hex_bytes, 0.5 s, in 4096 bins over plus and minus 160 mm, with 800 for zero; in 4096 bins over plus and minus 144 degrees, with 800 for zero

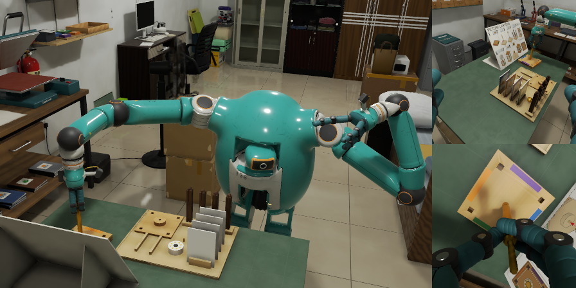R -404 729 1125, 0 100 -1, 32 -1 -95, 0, tips 0 -8 144, 12 1 143, -12 13 146. L 360 458 1159, -90 29 -33, -35 -2 94, 126, tips 0 75 145, 12 -74 147, -12 -74 147. Base. Camera 873, 2 40 92, 100 -4 0

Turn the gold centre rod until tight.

80F7F27FE7FF7FD85FF4680077382C80084D80B8008BE83F800800800800800800000800800800800800800800800800800800800
